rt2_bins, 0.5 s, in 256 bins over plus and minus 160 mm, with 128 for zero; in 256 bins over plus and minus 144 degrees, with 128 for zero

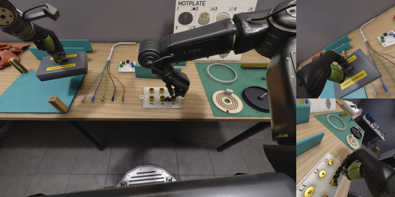R 410 -141 913, -1 0 -100, 0 -100 0, 4, tips 15 37 124, 24 56 125, 6 57 125, -10 40 66, -21 39 60. L 529 298 1025, 0 0 -100, -98 -17 0, 9, tips 15 -35 124, 24 -59 125, 5 -59 125, -10 -43 56, -22 -41 51. Base. Head -5 53. Camera 97 -5 1299, 60 -5 -80, -8 -100 0

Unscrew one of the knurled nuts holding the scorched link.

0 127 127 109 128 128 134 244 128 128 128 128 128 128 128 128 128 128 128 128 128 128 128 128 128 128 128 128 128 255 128 128 128 128 128 128 128 128 128 128 128 128 128 128 128 128 128 128 128 128
